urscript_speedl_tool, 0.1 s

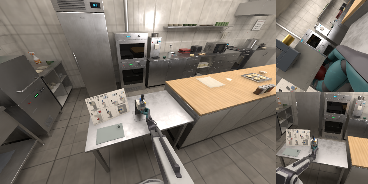R 37 729 692, -81 -14 57, 57 1 82, 18, tips 15 19 122, 15 72 123, 7 32 73, -8 28 67, -17 31 57. Base. Camera 876, 0 59 80, 100 0 0

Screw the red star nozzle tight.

speedl(in_tool([-0.007, -0.001, -0.014, 0.02, -0.06, 0.02]), a=5)
rq_move(202)
set_thumb([0.002, -0.016, 0.000])
set_index([0.009, 0.015, 0.001])
set_middle([0.000, 0.000, 0.000])
set_ring([0.000, 0.000, 0.000])
set_little([0.000, 0.000, 0.000])
set_base([0.000, 0.000, 0.00])
